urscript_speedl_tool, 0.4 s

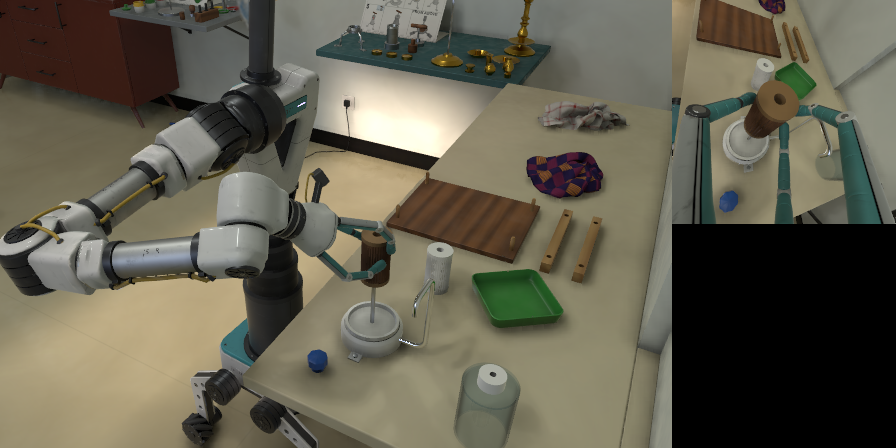R 81 590 809, 70 59 40, 50 0 -87, 42, tips 0 -50 203, 12 9 200, -15 9 200. Camera 806, 0 55 84, 100 0 0

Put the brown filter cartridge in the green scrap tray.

speedl(in_tool([0.125, 0.019, 0.009, -0.11, 0.01, 0.07]), a=5)
rq_move(215)
set_thumb([0.000, 0.000, 0.000])
set_index([0.013, -0.002, 0.003])
set_middle([0.002, 0.005, 0.005])
